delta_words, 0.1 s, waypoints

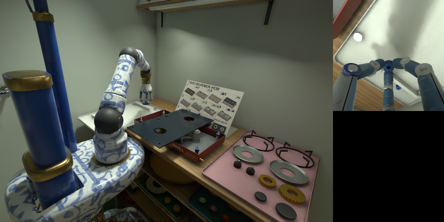R -132 431 1181, 1 100 3, -88 -1 47, 15, tips 0 -15 146, 14 8 146, -13 8 146. Base. Camera 527, 2 38 92, 100 -4 0

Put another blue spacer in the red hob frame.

R right 82 up 22 near 35 tipaway 0 close 14t500504498i494497497m505497497 B500500500
